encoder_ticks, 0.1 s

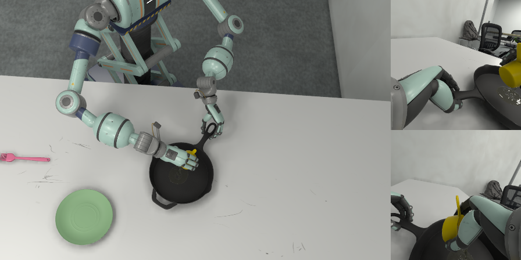R joints 55 56 -54 86 88 -36 5, 669 -278 113, 19 45 -87, 92 23 32, 60, tips 15 6 124, 21 81 125, 4 82 125, -12 83 121. L joints 62 11 -76 85 -158 60 -73, 629 -122 54, 15 -61 -78, -97 -25 0, 22, tips 15 -30 124, 21 -67 126, 4 -66 125, -12 -61 122. Torso joints 308. Camera 1009 -766 1685, -24 34 -91, 69 72 9
2673,2682,1434,3023,3050,1641,2099,60,15,6,124,21,81,125,4,82,125,-12,83,121,2750,2175,1184,3019,249,2725,1215,22,15,-30,124,21,-67,126,4,-66,125,-12,-61,122,308

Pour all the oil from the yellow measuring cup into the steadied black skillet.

2633,2679,1471,3001,3132,1671,2067,45,13,22,123,21,77,125,5,75,124,-12,79,121,2751,2175,1184,3019,249,2726,1215,7,16,-43,120,20,-59,124,4,-62,124,-12,-61,122,308
